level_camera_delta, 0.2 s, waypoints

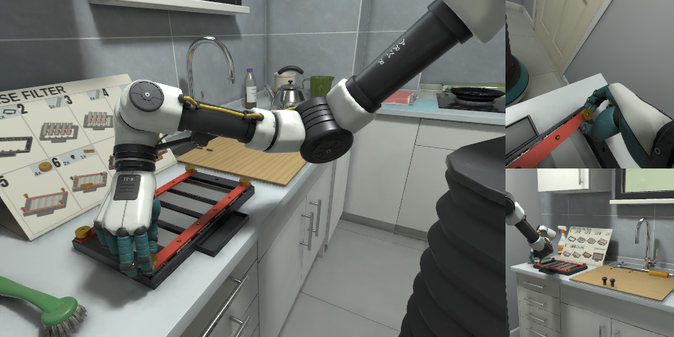R -173 314 346, -1 100 2, 2 2 -100, 28, tips 15 26 124, 24 68 126, 6 68 126, -10 41 65, -22 39 59. Base. Camera 359, -1 43 91, 100 2 0

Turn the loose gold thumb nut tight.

R500500498499453499499t500500500i500500500m500500500r500499500l501500498 B500500501
